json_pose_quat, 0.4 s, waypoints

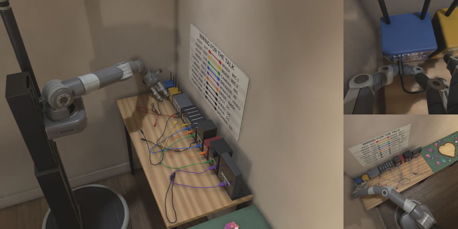R 740 466 46, 58 -2 -82, -15 -99 -8, 5, tips 0 -15 175, 30 95 176, 0 13 178, -30 95 176. Base. Camera 155 -1349 1382, 26 72 -64, 94 -35 -1
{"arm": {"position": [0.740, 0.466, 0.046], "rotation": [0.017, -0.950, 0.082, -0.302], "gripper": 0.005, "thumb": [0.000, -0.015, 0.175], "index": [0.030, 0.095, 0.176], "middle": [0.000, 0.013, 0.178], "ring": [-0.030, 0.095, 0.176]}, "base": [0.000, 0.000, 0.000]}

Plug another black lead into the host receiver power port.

{"arm": {"position": [0.742, 0.466, 0.046], "rotation": [0.016, -0.949, 0.082, -0.305], "gripper": 0.000, "thumb": [0.000, 0.010, 0.162], "middle": [0.000, -0.025, 0.155]}}
